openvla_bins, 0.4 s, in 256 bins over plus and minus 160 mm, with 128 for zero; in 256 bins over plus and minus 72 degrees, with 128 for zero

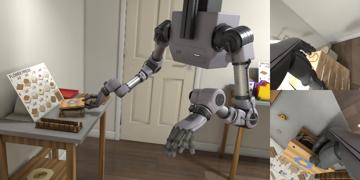R -324 75 1589, -98 8 -16, 3 95 30, 6, tips 15 37 124, 21 58 125, 5 59 124, -12 43 56, -28 40 51. L 155 210 853, -15 99 -1, 83 13 55, 96, tips 15 12 123, 26 -105 124, 5 -106 125, -16 -106 122, -40 -102 103. Base. Camera 606, 6 -96 -28

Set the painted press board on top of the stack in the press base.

128 132 129 128 128 128 0 128 128 128 128 128 128 128 128 128 128 128 128 128 128 128 128 128 128 128 128 128 255 128 128 128 128 128 128 128 128 128 128 128 128 128 128 128 128 128 128
